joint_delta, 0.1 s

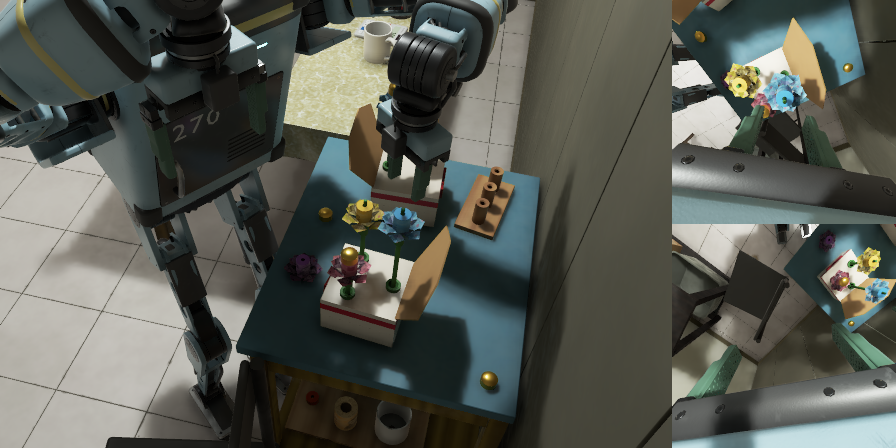R joints 143 33 -85 88 -56 115 -116, 395 -174 558, 0 0 -100, 0 100 0, 110. L joints 124 29 -92 99 108 -94 -25, 443 110 358, 0 0 -100, 100 -10 0, 47. Torso joints 491. Base. Camera 918 -437 1055, -51 44 -74, 64 77 1

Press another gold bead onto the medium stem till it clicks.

L500500500500500499500500 B500500500
